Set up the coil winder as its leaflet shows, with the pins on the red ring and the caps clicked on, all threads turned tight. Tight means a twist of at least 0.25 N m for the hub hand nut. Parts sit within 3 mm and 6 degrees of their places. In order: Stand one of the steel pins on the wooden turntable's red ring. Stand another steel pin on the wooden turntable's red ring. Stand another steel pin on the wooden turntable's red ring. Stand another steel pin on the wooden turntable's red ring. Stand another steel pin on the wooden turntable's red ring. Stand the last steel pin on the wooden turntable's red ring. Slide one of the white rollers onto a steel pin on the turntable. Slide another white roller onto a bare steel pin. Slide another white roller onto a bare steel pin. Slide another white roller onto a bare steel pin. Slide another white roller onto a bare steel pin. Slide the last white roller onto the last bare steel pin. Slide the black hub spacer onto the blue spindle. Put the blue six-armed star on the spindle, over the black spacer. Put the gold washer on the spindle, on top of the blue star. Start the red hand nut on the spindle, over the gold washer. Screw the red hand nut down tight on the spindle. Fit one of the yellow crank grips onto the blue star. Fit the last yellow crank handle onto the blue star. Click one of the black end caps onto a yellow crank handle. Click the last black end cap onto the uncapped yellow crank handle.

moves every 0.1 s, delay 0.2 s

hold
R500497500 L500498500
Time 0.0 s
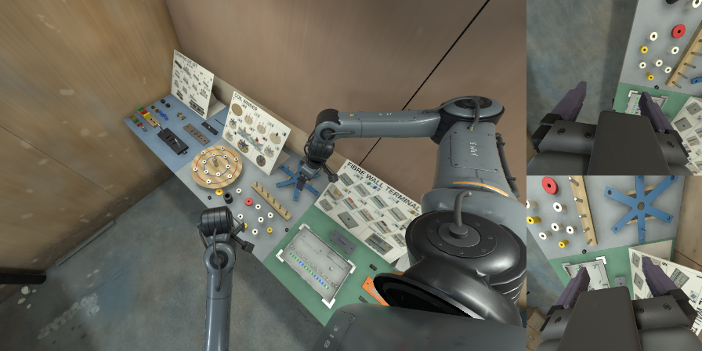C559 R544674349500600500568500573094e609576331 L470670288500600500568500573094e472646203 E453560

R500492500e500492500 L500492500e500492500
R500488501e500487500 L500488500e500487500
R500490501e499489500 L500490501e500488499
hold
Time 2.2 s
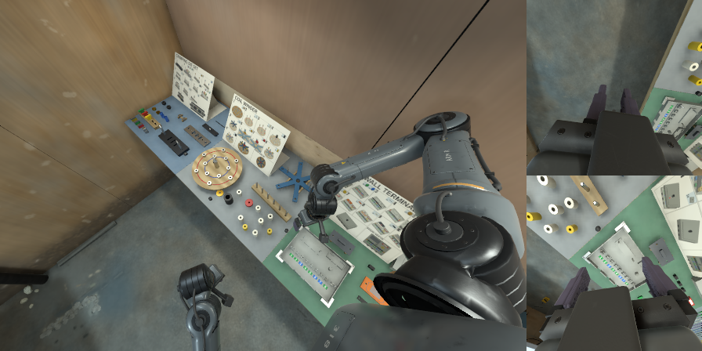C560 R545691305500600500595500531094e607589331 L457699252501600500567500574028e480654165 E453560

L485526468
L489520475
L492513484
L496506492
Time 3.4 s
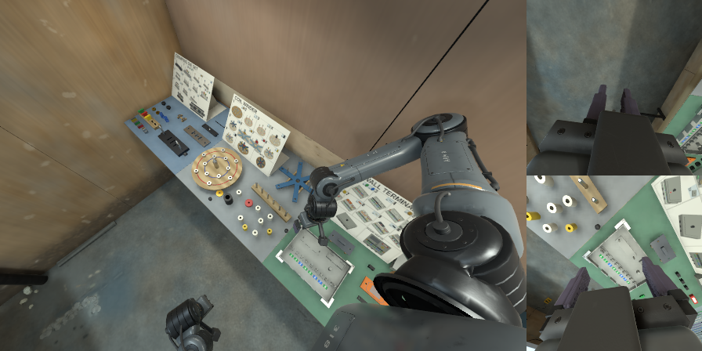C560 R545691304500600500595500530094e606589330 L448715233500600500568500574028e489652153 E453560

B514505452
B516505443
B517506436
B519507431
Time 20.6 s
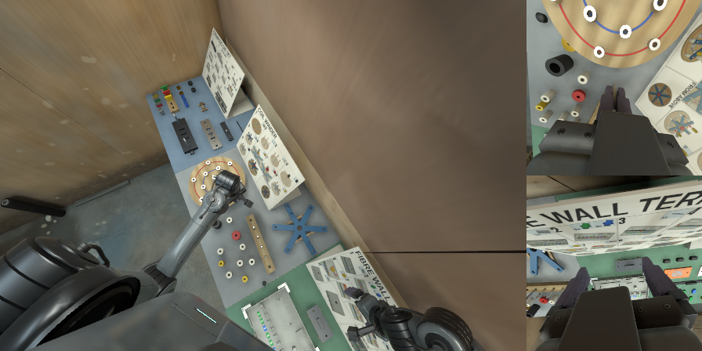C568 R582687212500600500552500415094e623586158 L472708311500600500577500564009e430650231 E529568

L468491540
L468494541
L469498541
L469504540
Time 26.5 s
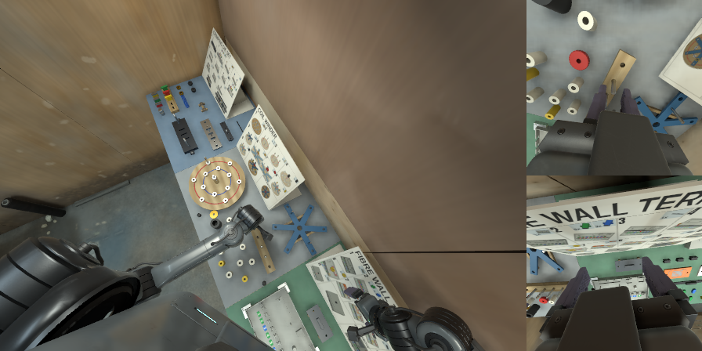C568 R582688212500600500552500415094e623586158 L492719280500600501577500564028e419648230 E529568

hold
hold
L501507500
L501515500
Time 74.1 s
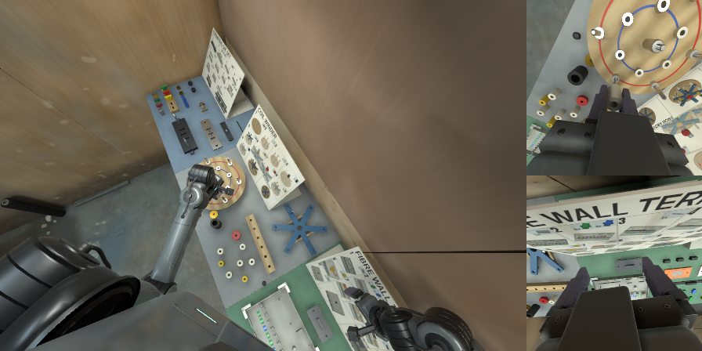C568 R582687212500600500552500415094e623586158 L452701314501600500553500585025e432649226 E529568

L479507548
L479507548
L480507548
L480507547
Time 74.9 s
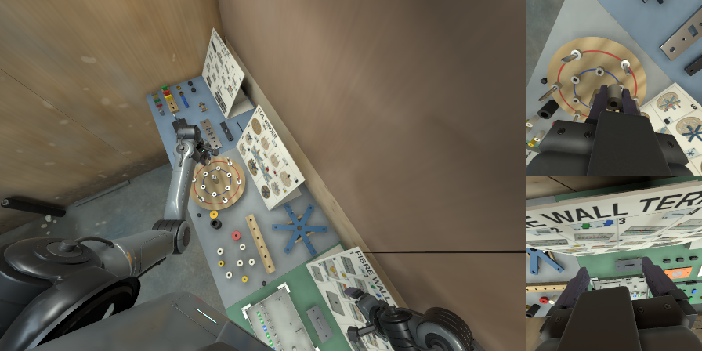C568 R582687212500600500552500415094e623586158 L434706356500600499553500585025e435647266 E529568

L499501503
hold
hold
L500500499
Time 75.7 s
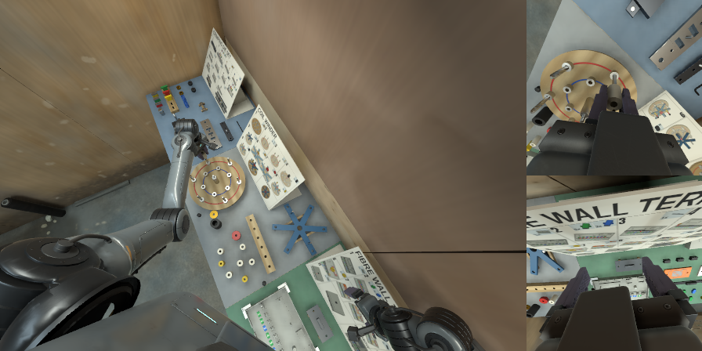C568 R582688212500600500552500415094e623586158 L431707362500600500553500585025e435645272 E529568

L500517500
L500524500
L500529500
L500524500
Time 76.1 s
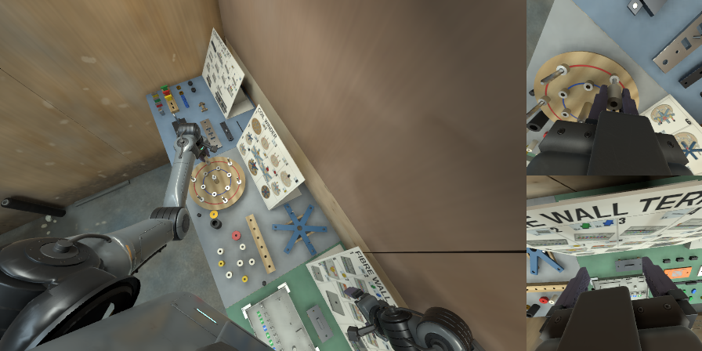C568 R582687212500600500552500415094e623586158 L431714362500600500553500585025e435645273 E529568

L500516500e496499503
L500508500e496499501
hold
hold
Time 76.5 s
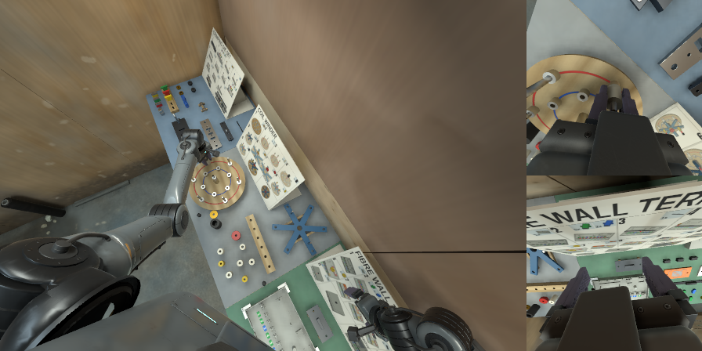C568 R582687212500600500552500415094e623586158 L431723362500600500553500585025e434644275 E529568

hold
L501500499500500500517
hold
hold
hold
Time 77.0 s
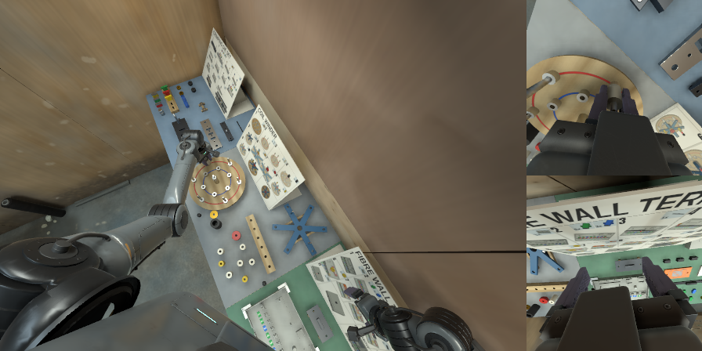C568 R582688212500600500552500415094e623586158 L431724362500600500553500585025e434644275 E529568

hold
hold
L500495500
L500486501
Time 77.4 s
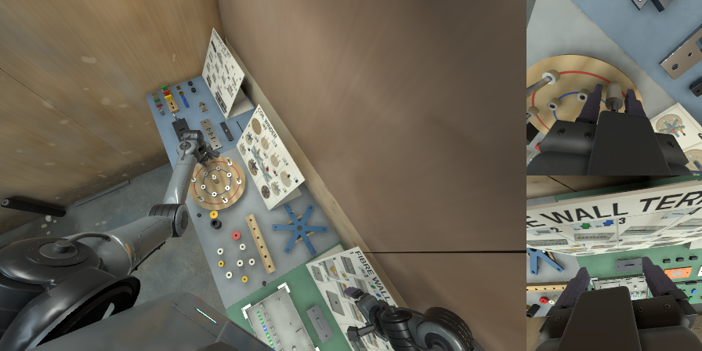C568 R582688212500600500552500415094e623586158 L431724362500600500553500585042e434644275 E529568

L500473501
L500460500
L501458492
L504464479500501500500
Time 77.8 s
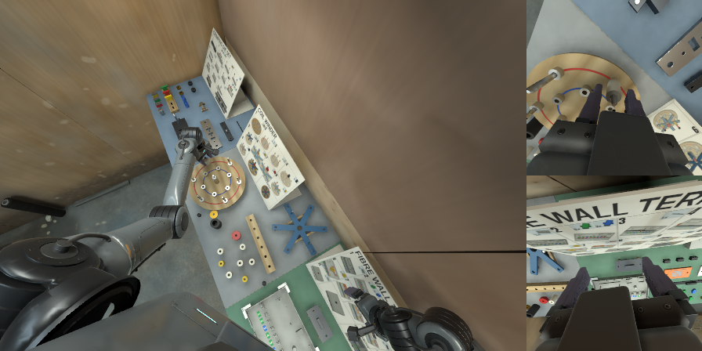C568 R582688212500600500552500415094e623586158 L432717362500600500553500585042e434644273 E529568

L508480465499502500500
L510498455499503500500
L511509451499503500500
L511512450500503500500
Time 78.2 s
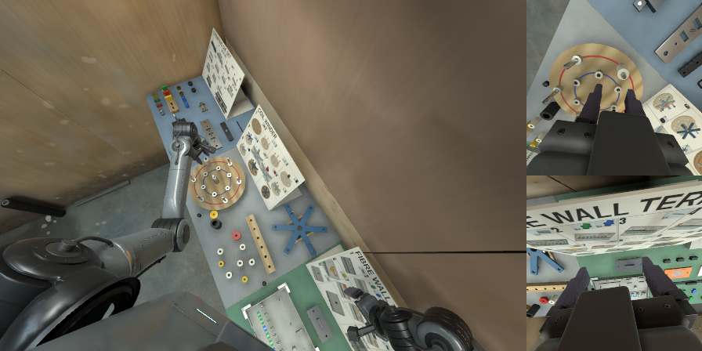C568 R582688212500600500552500415094e623586158 L433702354500600501554499584042e435648263 E529568

L510512451500503500500
L510513451499503500500
L511513451499503500500
L511513452500503500500
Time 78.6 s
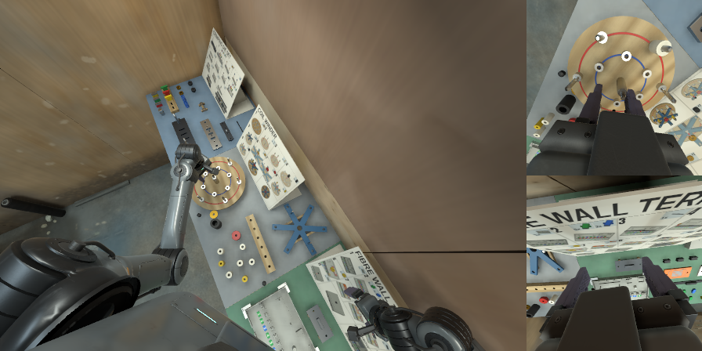C568 R582688212500600500552500415094e623586158 L438706332500600501558499581042e436651241 E529568

L511514452500502500500
L510514452500502500500
L510514452500503500500
L511515451499503499500
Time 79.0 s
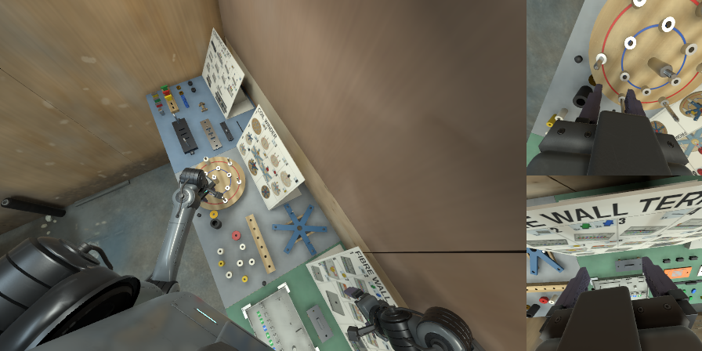C568 R582688212500600500552500415094e623586158 L443712311500600500561500579042e433648221 E529568

L511515452499503499500
L511514452500502500500
L510514452500502500500e466481476
L510514452500503500500e466481482
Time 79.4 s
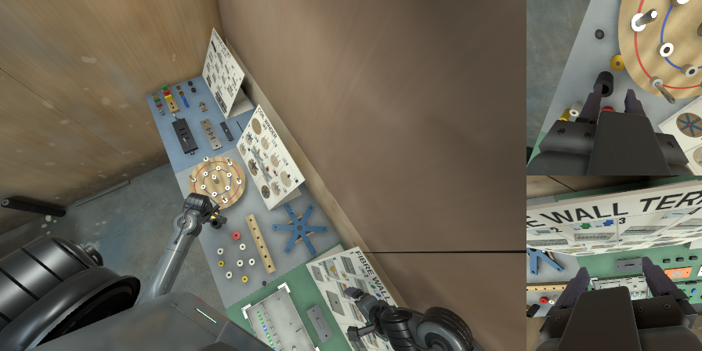C568 R582688212500600500552500415094e623586158 L448719289500600500565500576042e426641204 E529568

L510514453500503500500e469482487
L511514453500503499500e472484492
L509512460
L506508471500501500500
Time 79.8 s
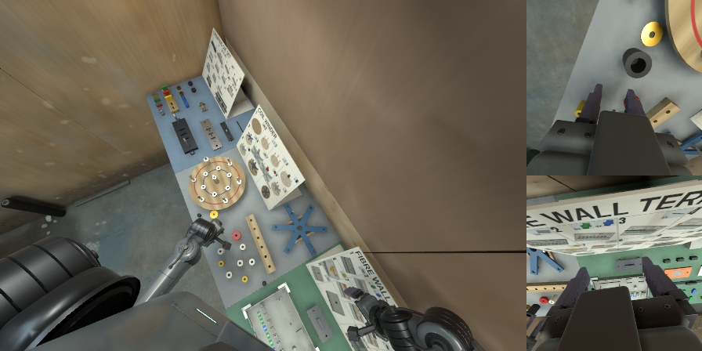C568 R582688212500600500552500415094e623586158 L452725268500600500568500574042e411633196 E529568

L504505483500501500500
hold
hold
hold
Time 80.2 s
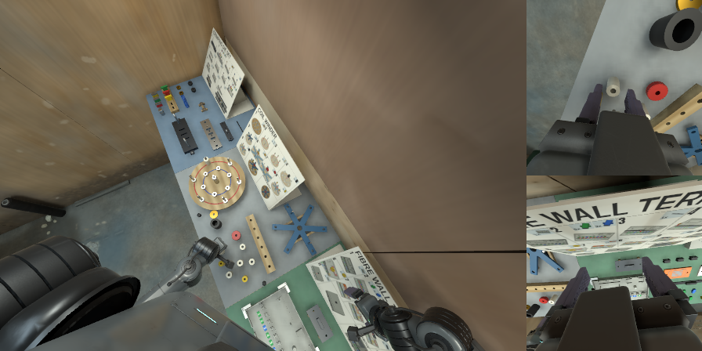C568 R582688212500600500552500415094e623586158 L455729254500600501569500572042e404629195 E529568

L501510500
L501521501
L501523501
L501519501
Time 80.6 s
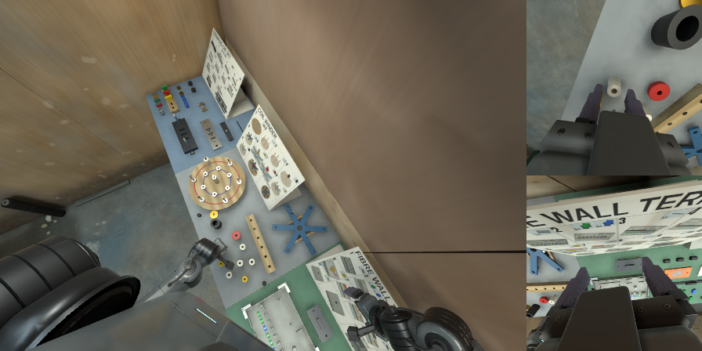C568 R582688212500600500552500415094e623586158 L455731254500600500569500572042e405630195 E529568

L500511500
hold
hold
L500500500500500500460
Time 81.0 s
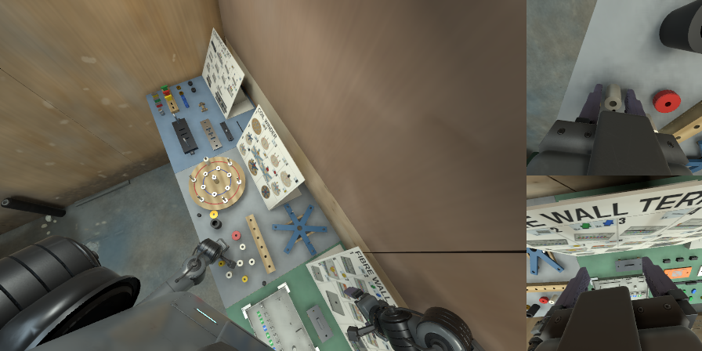C568 R582688212500600500552500415094e623586158 L456739254500600500569500572042e409633196 E529568

L500500500500500500460
L500500500500500500460
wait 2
L500500500500500500468
hold
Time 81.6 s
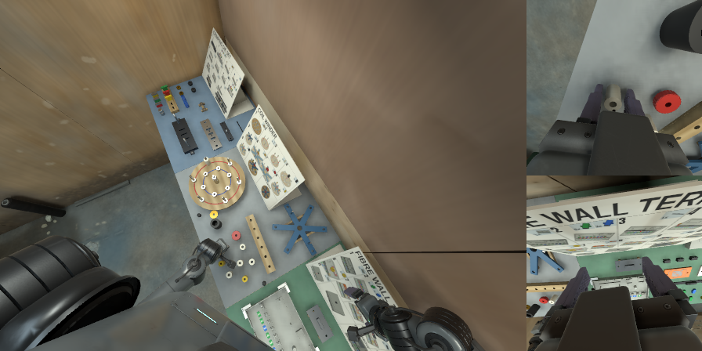C568 R582688212500600500552500415094e623586158 L456739254500600500569500572032e409633196 E529568

hold
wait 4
L500490503
L500480508
L501475523
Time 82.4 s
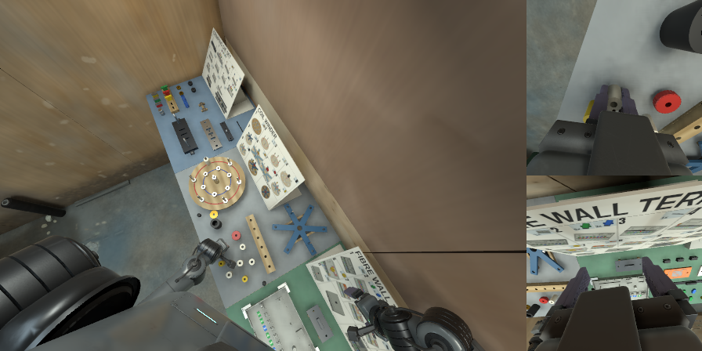C568 R582688212500600500552500415094e623586158 L456738255500600500569500572024e409633196 E529568

L502473538
L503472547
L502472547
L502472546
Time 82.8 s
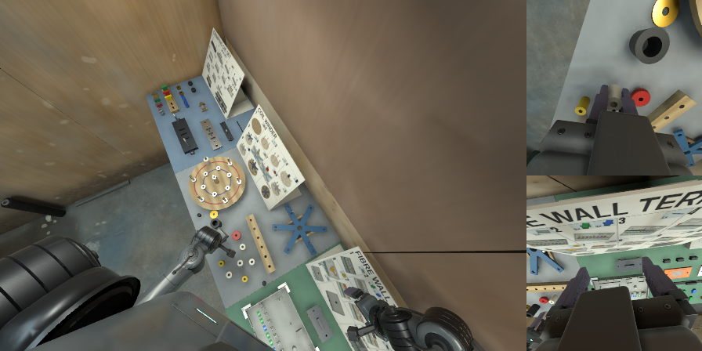C568 R582688212500600500552500415094e623586158 L456727267500600500569499572024e409634198 E529568

L502473546
L502474547
L502476549
L502479550
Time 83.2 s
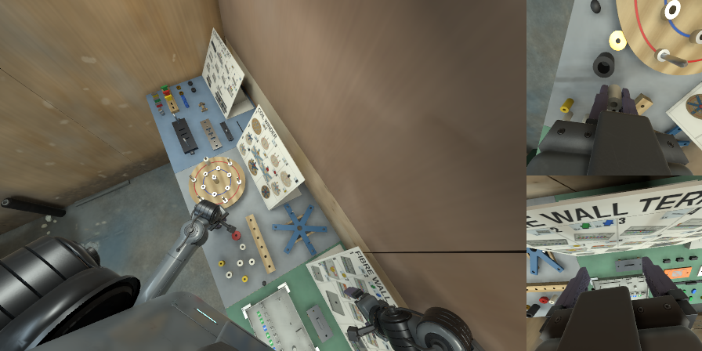C568 R582688212500600500552500415094e623586158 L457715287500600500569500572024e419641205 E529568

L503483551
L503488553
L502492554
L502496554
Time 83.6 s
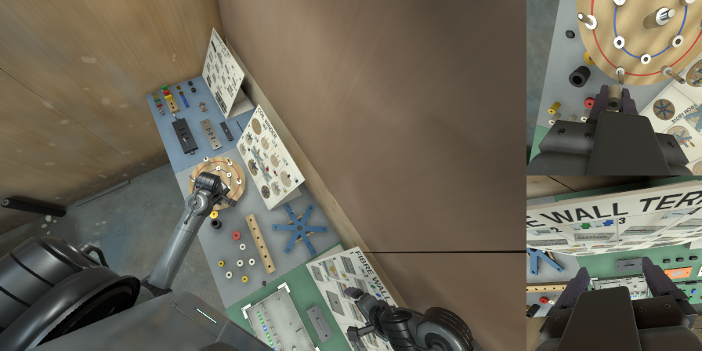C568 R582688212500600500552500415094e623586158 L458706310500600500569500572024e429648221 E529568

L502500554
L502502554
L502503554
L503503553
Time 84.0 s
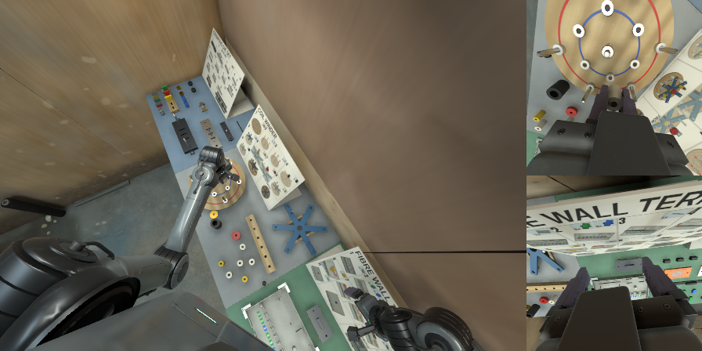C568 R582688212500600500552500415094e623586158 L459705334500600500569500572024e436651243 E529568

L503502550
L502501540
L501501527
L500501512
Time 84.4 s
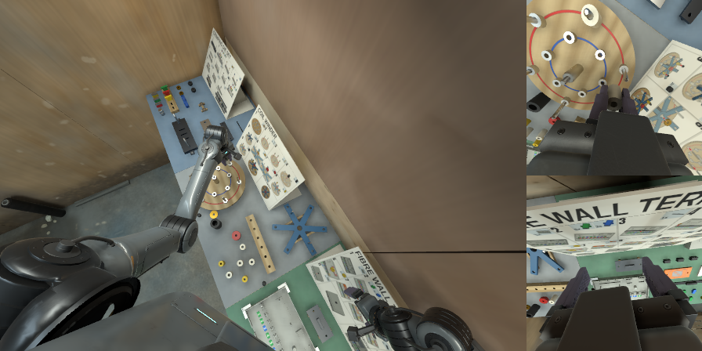C568 R582688212500600500552500415094e623586158 L460706356500600500569500572024e441647266 E529568

hold
hold
hold
hold
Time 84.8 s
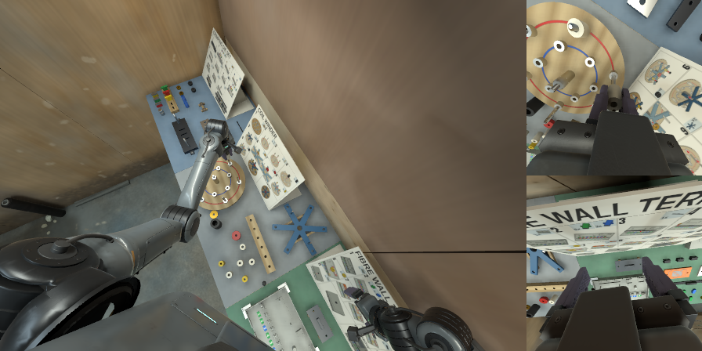C568 R582688212500600500552500415094e623586158 L460707361500600500569500572024e442644273 E529568

L500501499
L500506498
L500511499
L500514500
L500516501
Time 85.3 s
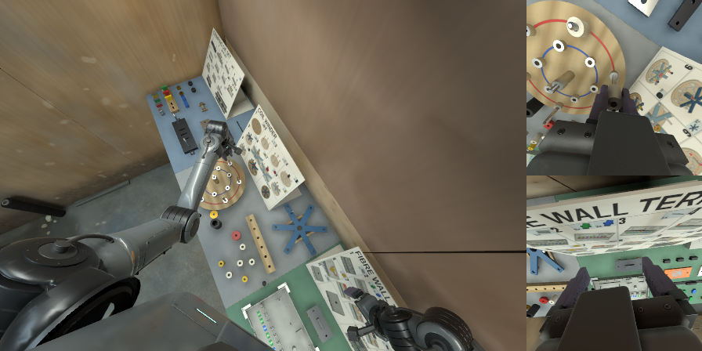C568 R582688212500600500552500415094e623586158 L460708361500600500569500572024e442644272 E529568

L500524500
L500529500
L500525500
L500516500
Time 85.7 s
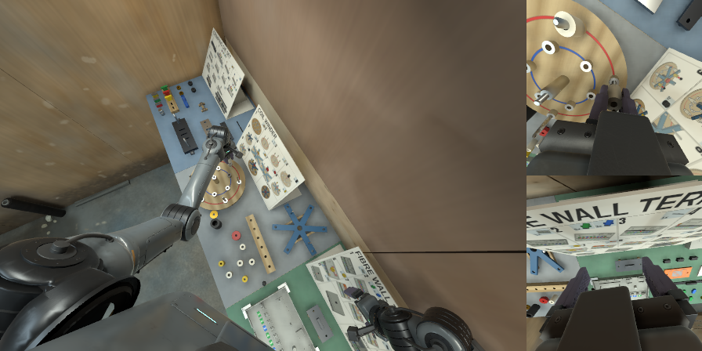C568 R582688212500600500552500415094e623586158 L460718361500600500569500572024e443644274 E529568

L500508500
hold
hold
hold
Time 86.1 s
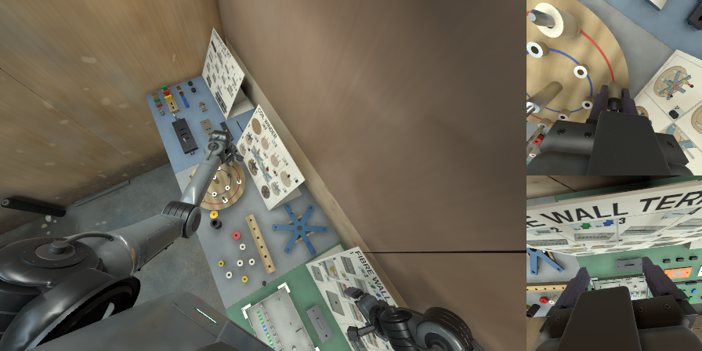C568 R582688212500600500552500415094e623586158 L460724361500600500569500572024e443643276 E529568

L500501499500500500518
hold
hold
hold
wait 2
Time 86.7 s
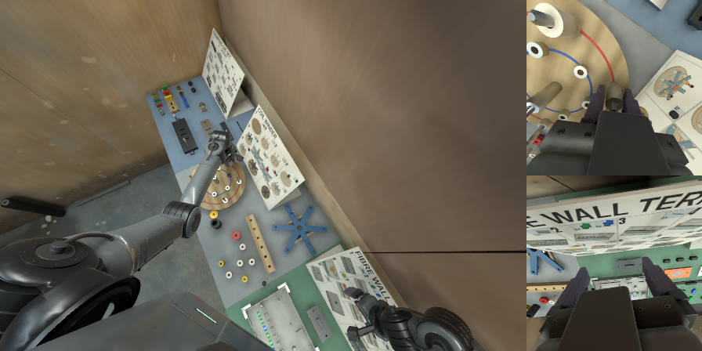C568 R582688212500600500552500415094e623586158 L460724361500600500569500572040e443643276 E529568

L500495500
L500485500
L500471500
L500458499
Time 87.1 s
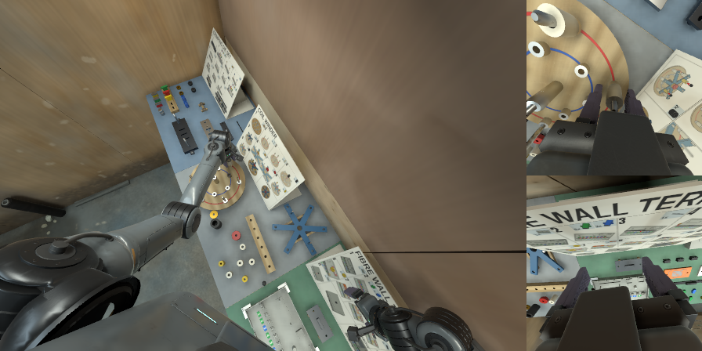C568 R582688212500600500552500415094e623586158 L460722361500600500569500572042e443643275 E529568

L502457491
L505468475
L508484460
L510499451
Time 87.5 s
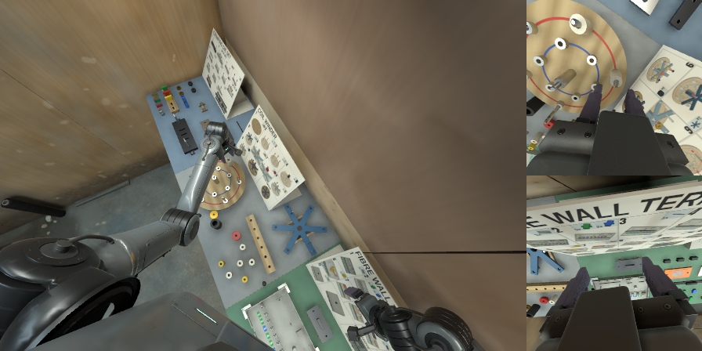C568 R582688212500600500552500415094e623586158 L461705358500600501569499572042e442645270 E529568

L510508449
L510511448
L510512449
L510512449
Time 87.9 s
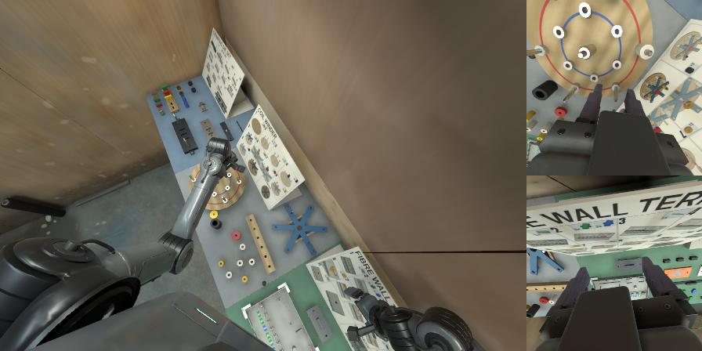C568 R582688212500600500552500415094e623586158 L465705337500600501569499572042e438650253 E529568

L510513449
L510514450
L510515451
L509515451
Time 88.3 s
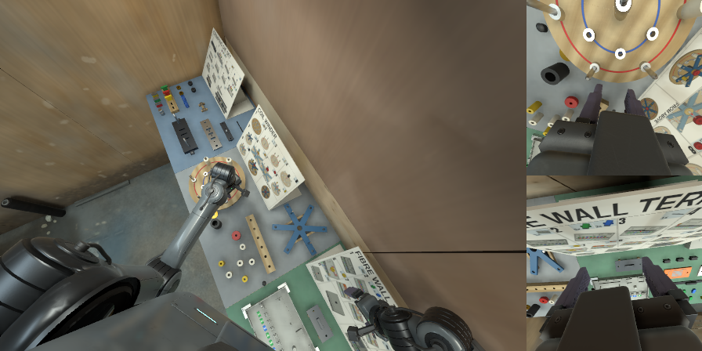C568 R582688212500600500552500415094e623586158 L469710314500600501569500572042e431650235 E529568

L509516450
L510517451
L510518451e475492486
L510518451e475492491
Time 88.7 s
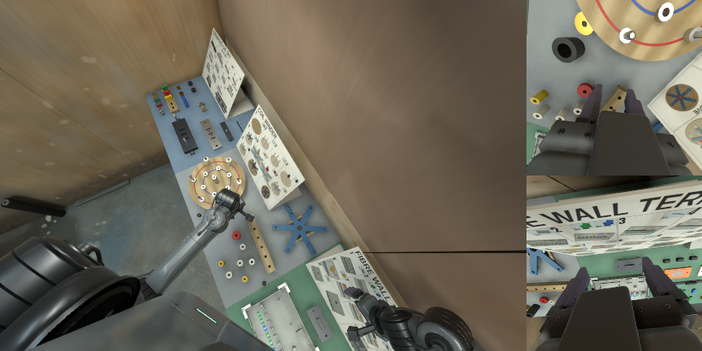C568 R582688212500600500552500415094e623586158 L474717292500600501569500572042e422647222 E529568

L509517452e478492496
L509517453e482493499
L508515459e487496501
L506510470e492498501
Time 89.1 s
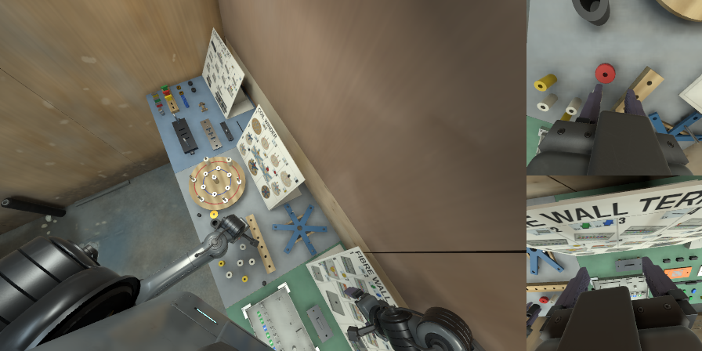C568 R582687212500600500552500415094e623586158 L478725271500600501569500572042e411644218 E529568

L504506483e496499500
Le499499499
L500500499
hold
